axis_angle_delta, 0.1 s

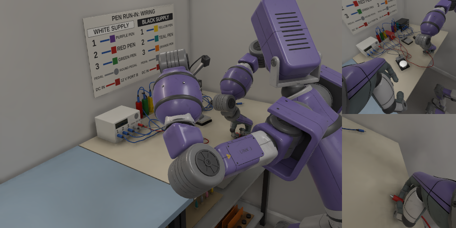R 380 -174 795, 7 -3 -100, -45 -89 0, 0, tips 18 36 105, 19 56 107, 6 44 72, -10 40 64. L 329 232 1052, -39 -19 -90, -82 52 25, 15, tips 17 -26 107, 17 -68 108, 6 -44 74, -10 -40 66. Base. Camera -163 971 1456, 57 -72 -40, -79 -61 -5

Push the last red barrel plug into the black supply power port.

right position: 0.0 0.0 0.0; thumb: 0.3 1.8 -1.1; index: 0.4 -1.8 -1.2; middle: 0.0 0.0 -0.3; ring: 0.0 0.0 -0.3
left position: 0.0 0.0 0.0; gripper: 1.5; thumb: 0.0 0.0 0.0; index: 0.0 0.0 0.0; middle: 0.0 0.0 0.0; ring: 0.0 0.0 0.0
